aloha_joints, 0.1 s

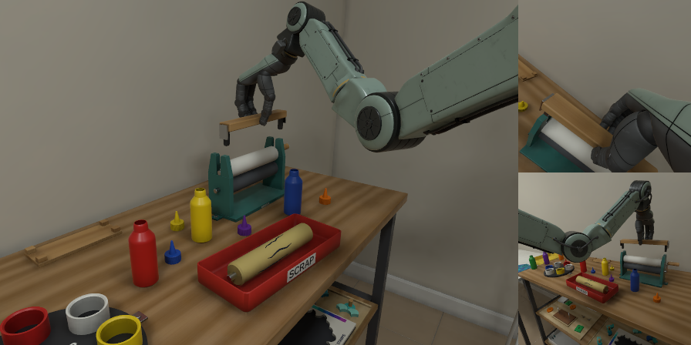R joints 30 52 76 18 -95 -24, 753 -295 241, 0 0 -100, 100 2 0, 28, tips 20 31 148, 27 78 150, 5 78 149, -17 77 145. Torso joints 659. Base. Camera 215 469 403, 54 -78 -32, -82 -57 2
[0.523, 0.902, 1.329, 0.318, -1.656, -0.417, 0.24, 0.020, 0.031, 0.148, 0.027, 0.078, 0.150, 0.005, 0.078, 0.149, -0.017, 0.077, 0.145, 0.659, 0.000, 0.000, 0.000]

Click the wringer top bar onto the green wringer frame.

[0.507, 0.915, 1.294, 0.310, -1.622, -0.413, 0.11, 0.020, 0.058, 0.140, 0.026, 0.062, 0.145, 0.006, 0.071, 0.147, -0.016, 0.074, 0.144, 0.659, 0.000, 0.000, 0.000]
